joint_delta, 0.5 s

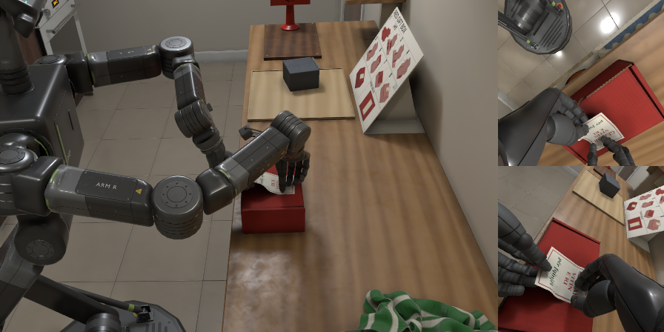R joints 81 19 -71 60 91 -75 -32, 578 -58 953, -11 -11 -99, 33 93 -14, 14, tips 15 32 125, 21 61 125, 4 60 124, -13 64 122, -28 65 109. L joints 92 13 -95 100 64 -81 -98, 499 -31 966, 87 -14 -47, 46 -7 88, 0, tips 14 -41 124, 20 -55 125, 4 -54 127, -12 -49 122, -27 -51 109. Torso joints 300. Base. Camera 408 -1069 1746, 7 81 -58, 99 -12 -5

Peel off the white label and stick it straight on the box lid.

R492495494488499499495514t500500500i501511502m499517505r500498500l500500500 L504503503517503492510520t501509500i501487499m501487498r500486500l499486500 B500500500
